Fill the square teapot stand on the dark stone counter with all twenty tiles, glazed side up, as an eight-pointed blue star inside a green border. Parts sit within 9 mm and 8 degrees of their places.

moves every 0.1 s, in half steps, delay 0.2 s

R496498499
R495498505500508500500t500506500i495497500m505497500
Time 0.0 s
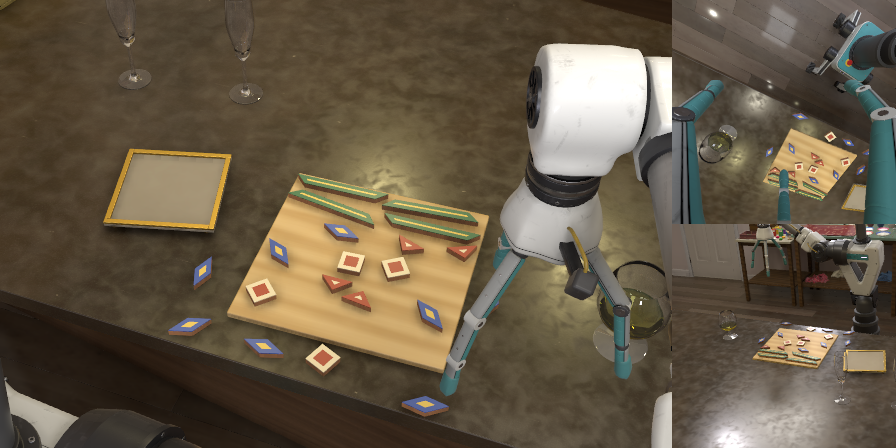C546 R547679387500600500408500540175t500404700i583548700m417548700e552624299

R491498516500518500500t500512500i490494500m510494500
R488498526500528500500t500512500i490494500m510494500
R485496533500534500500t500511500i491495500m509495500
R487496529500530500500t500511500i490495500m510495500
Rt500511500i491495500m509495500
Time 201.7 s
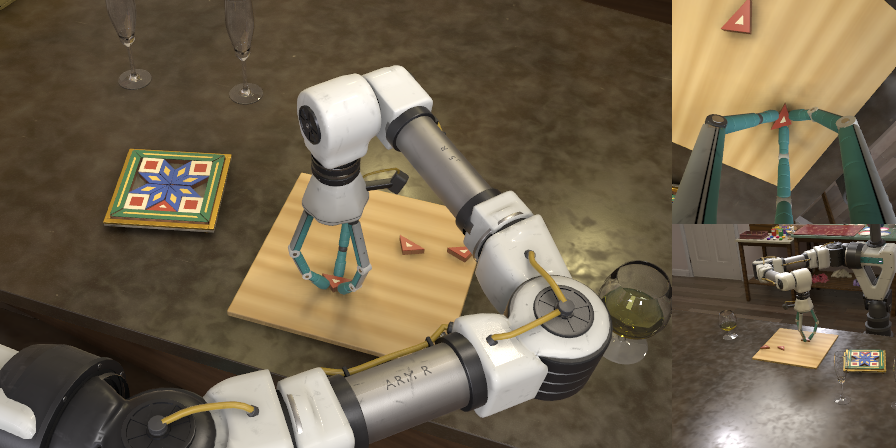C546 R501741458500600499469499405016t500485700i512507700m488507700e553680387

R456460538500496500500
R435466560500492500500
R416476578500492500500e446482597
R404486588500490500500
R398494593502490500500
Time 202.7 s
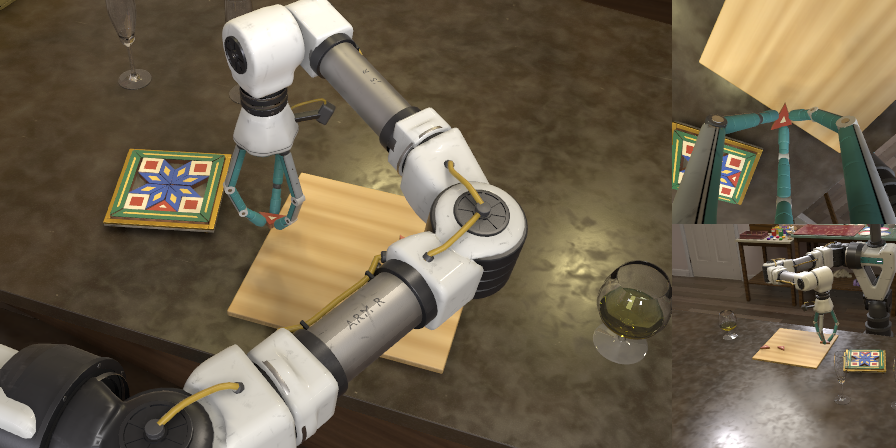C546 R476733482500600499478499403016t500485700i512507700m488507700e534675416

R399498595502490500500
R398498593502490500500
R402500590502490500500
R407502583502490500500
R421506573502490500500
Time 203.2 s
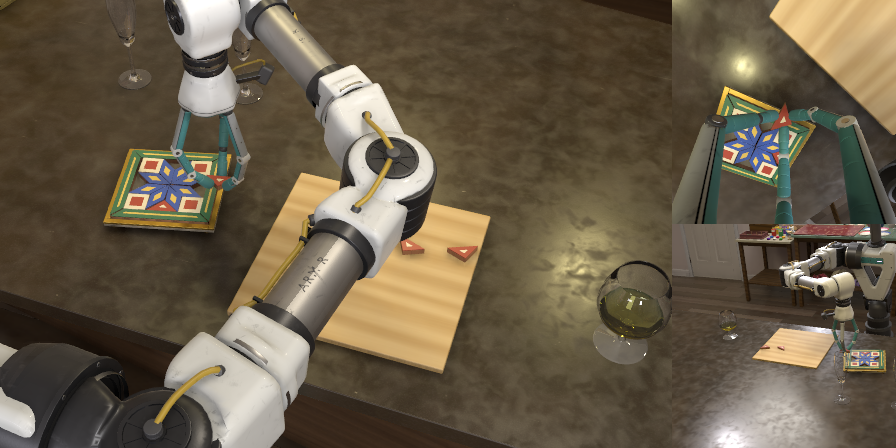C546 R456733502500600499485499401016t500485700i512507700m488507700e511673434

R435510558504492499500
R456514540504494499500
R472516523
R486512511
hold
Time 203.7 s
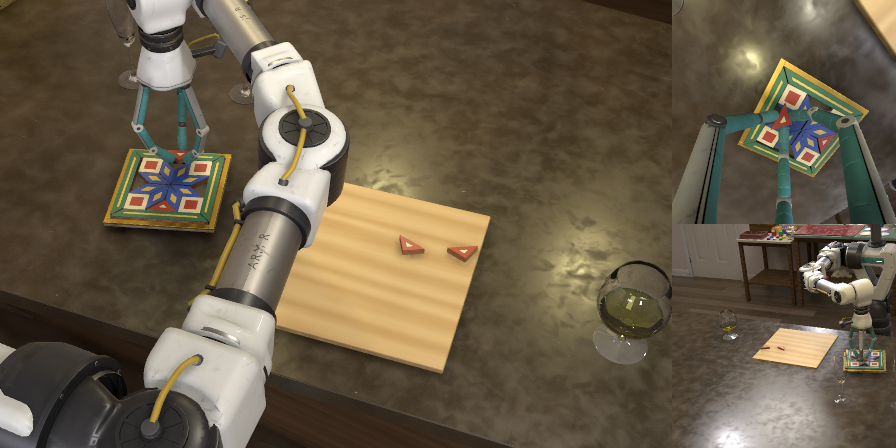C546 R440735516500600499491499400016t500485700i512507700m488507700e490672443

hold
hold
hold
R498502498
R497504496500502500500
R497506496
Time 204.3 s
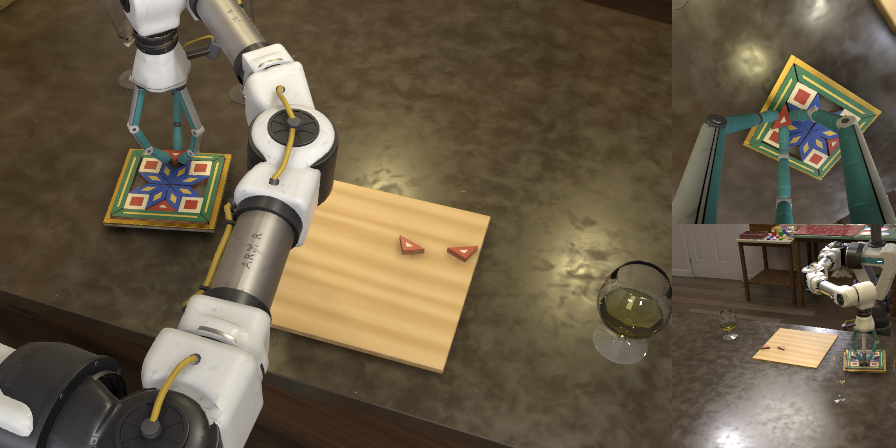C546 R439737518500600500492500400016t500485700i512507700m488507700e488673443

R497508496
R498508498
R498506498
R498504498
hold
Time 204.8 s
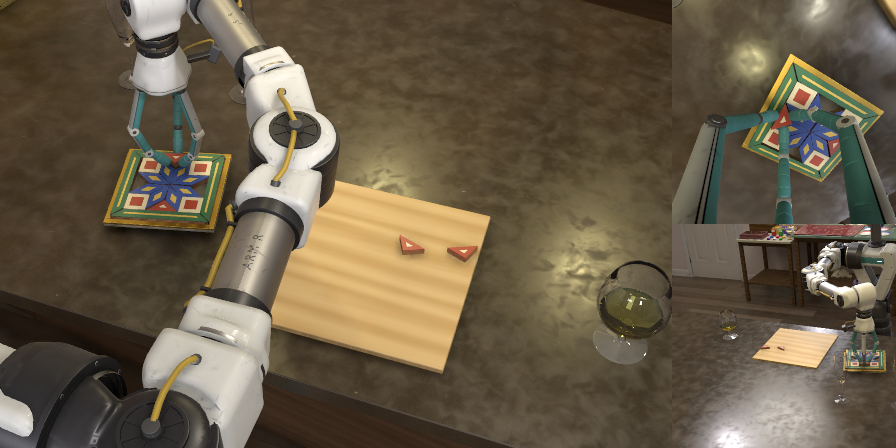C546 R439738518500600500491500400016t500485700i512507700m488507700e488674443

hold
hold
hold
R498500498
hold
R498500498500502500500
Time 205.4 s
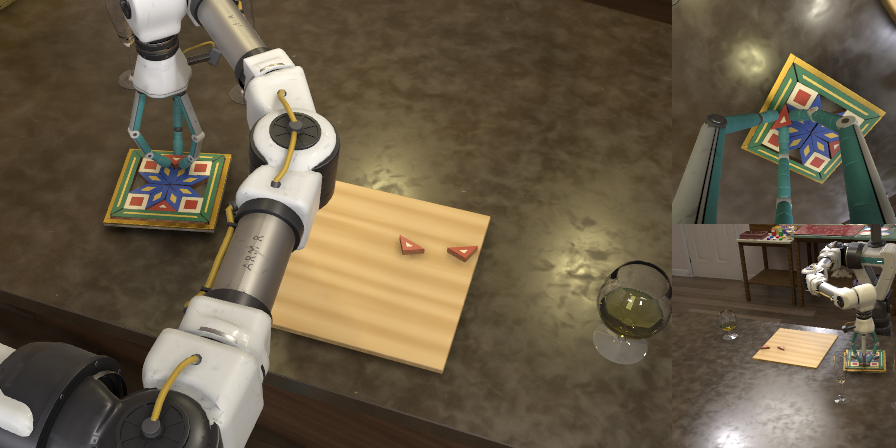C546 R439739518500600500491500400016t500485700i512507700m488507700e488674443

Rt500504498i497497498m504497498
hold
hold
hold
hold
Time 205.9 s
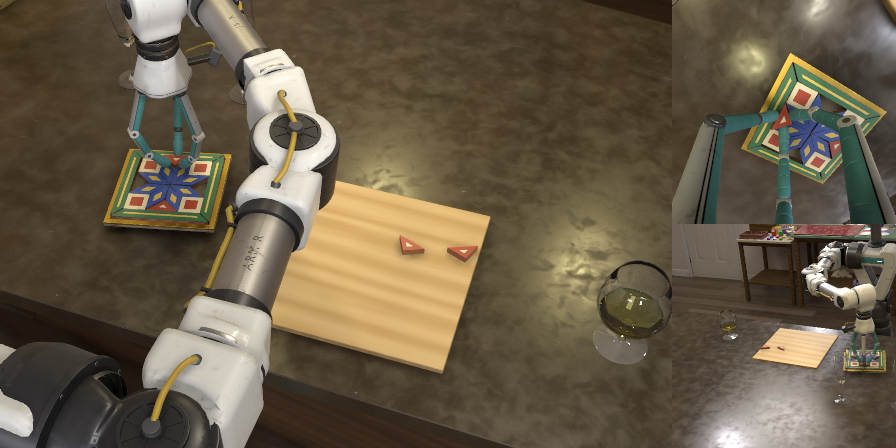C546 R439739518500600500490500400016t500485699i513507699m488507699e488674443

R500498498
hold
hold
R498498498
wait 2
Rt500502500i498499500m502499500
Rt500501500i499500500m500499500
Rt500499500i501500500m499500500
Rt500498500i502501500m498501500
hold
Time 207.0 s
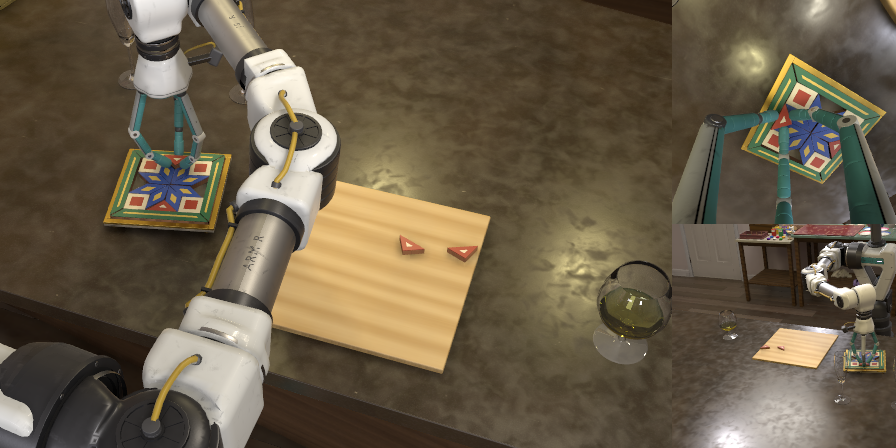C546 R439739518500600500490500400017t500485699i513507699m488507700e489674443

hold
Rm499501500
Rm499501500
R498494498
R498488498
R505480495m499500500
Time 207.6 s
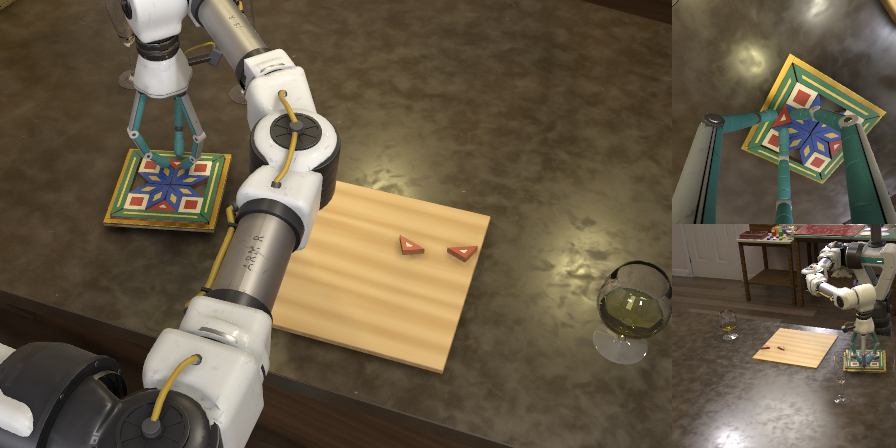C546 R439739518500600500490500400020t500483699i515508699m486508699e489674443

R518472489500502500500i501501500m499501500
R541472477500506500500t500499500
R569476464500512500500
R591484454500518500500
R610490446500522500500
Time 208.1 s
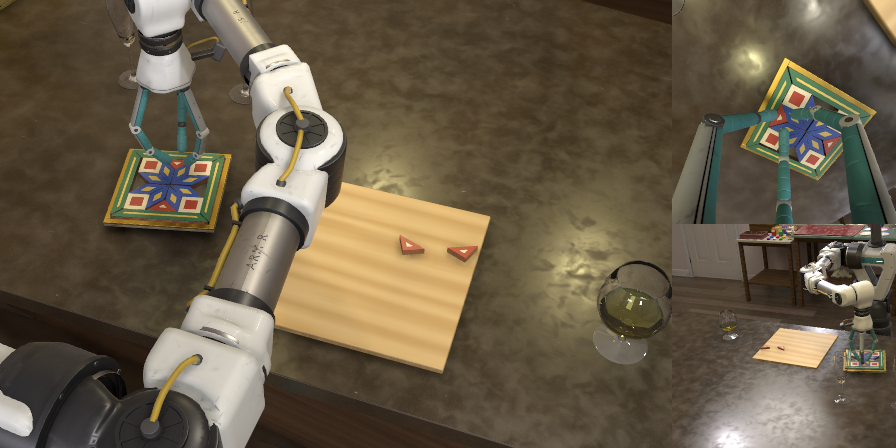C546 R443735516500600500488500401023t500482699i516509699m485509699e495673441

R618494441500522500500
R619496439498522500500
R619498439498522500500
R619498439498522498500
R620498441498522498500
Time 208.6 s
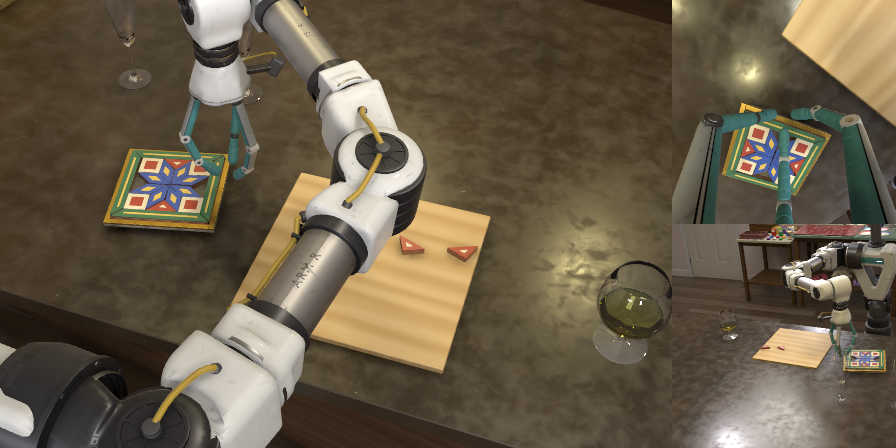C546 R463734506500600501476501403023t500482699i516509699m484509700e514673432

R619498439500520498500
R620498441500520500500
R621498438500522500500
R622498440498522500500
R619498439498522500500
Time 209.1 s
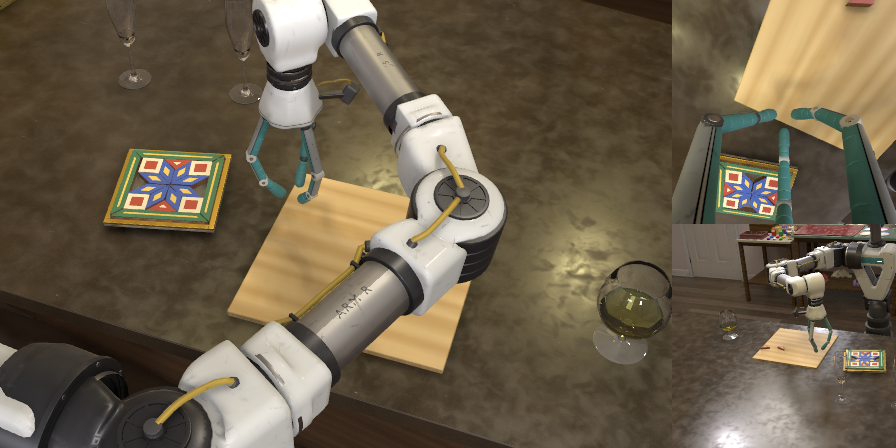C546 R488734494500600501461501408023t500482699i516509699m484509700e533674417

R616498441498522500500
R612498444500522498500
R601502450500522498500
R584506457500520498500
R561510467500518500500
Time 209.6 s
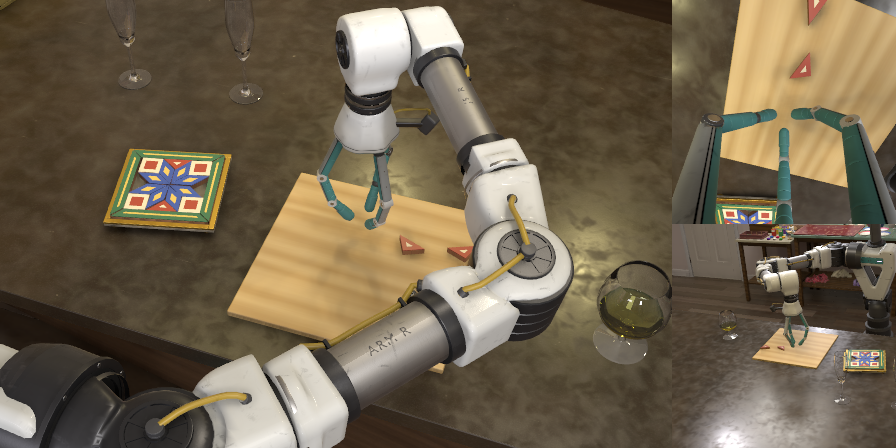C546 R513734482499600500447500415023t500482699i516509699m484509700e546676399

R541512479500514500500
R522510488
R509506494
hold
hold
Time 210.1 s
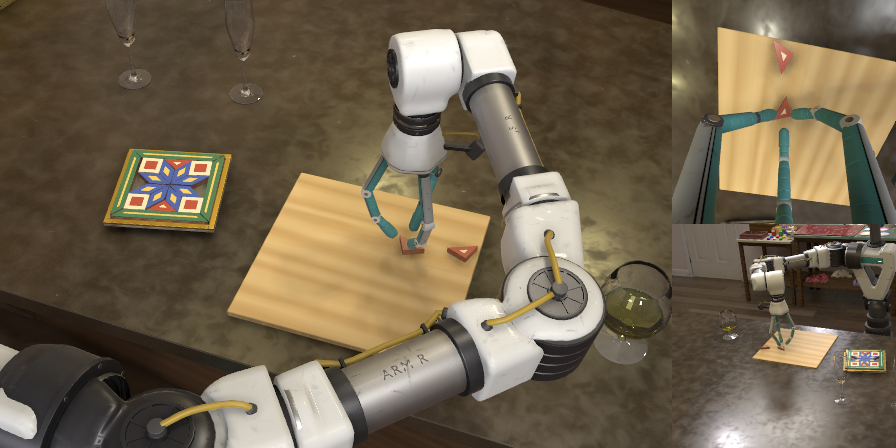C546 R527736475499600501437500422023t500482699i516509699m484509700e551677390

hold
R498506498498500498500t500497500i502502500m497501500
R498516498
R498522498m498501500
R498522500i501500500
R498514498
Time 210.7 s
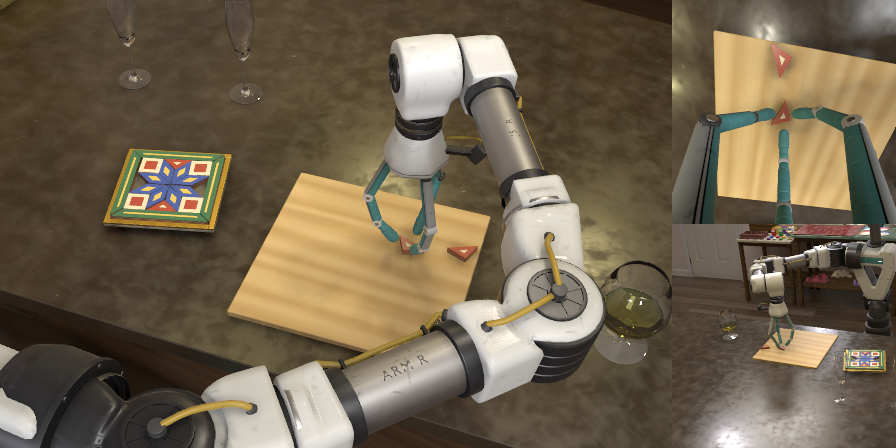C546 R527739475500600500437500422028t500479699i517510699m482510700e551678390

R498510498
hold
hold
hold
hold
